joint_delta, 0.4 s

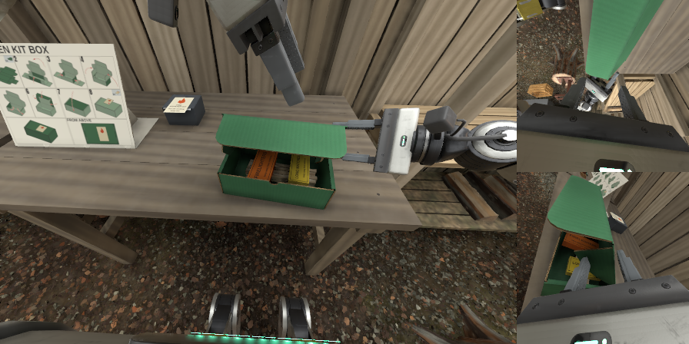R joints 52 80 -60 126 -48 25 -102, 415 -148 983, 42 86 -30, 70 -10 71, 50. L joints 108 26 -69 106 -71 80 -11, 366 -33 1122, 13 -52 -85, 97 -9 20, 60. Torso joints 339. Base. Head 3 48. Camera 118 3 1210, 66 3 -75, 4 -100 0

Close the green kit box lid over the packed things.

R562472452488499498517475 L500500500500501500500500 B500500500
